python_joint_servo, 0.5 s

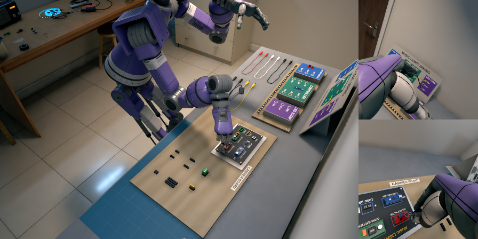R joints 46 2 22 117 -33 -107 34, 442 -402 84, 3 4 -100, 27 -96 -3, 2, tips 15 33 124, 17 55 125, 7 46 63, -10 43 56. L joints 73 16 -25 139 28 -102 100, 475 3 364, 34 -81 -48, -92 -38 0, 96, tips 15 12 123, 21 -106 124, 4 -106 125, -13 -107 122. Torso joints 434. Base. Camera 477 -1101 864, -21 69 -70, 96 26 -4
right.servo_j([0.801, 0.037, 0.391, 2.039, -0.573, -1.876, 0.590])
right.gripper.move(0.002)
right.move_thumb(0.015, 0.033, 0.124)
right.move_index(0.017, 0.055, 0.125)
right.move_middle(0.007, 0.046, 0.063)
right.move_ring(-0.010, 0.043, 0.056)
left.servo_j([1.273, 0.274, -0.432, 2.432, 0.492, -1.783, 1.739])
left.gripper.move(0.096)
left.move_thumb(0.015, 0.012, 0.123)
left.move_index(0.021, -0.106, 0.124)
left.move_middle(0.004, -0.106, 0.125)
left.move_ring(-0.013, -0.107, 0.122)
torso.move(0.434)
base.move(0.000, 0.000, 0.000)

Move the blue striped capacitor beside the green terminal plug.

right.servo_j([0.573, 0.212, 0.622, 2.209, 0.021, -1.853, 0.241])
right.gripper.move(0.000)
right.move_thumb(0.021, 0.068, 0.107)
right.move_index(0.024, 0.021, 0.104)
left.servo_j([1.276, 0.273, -0.433, 2.432, 0.491, -1.786, 1.740])
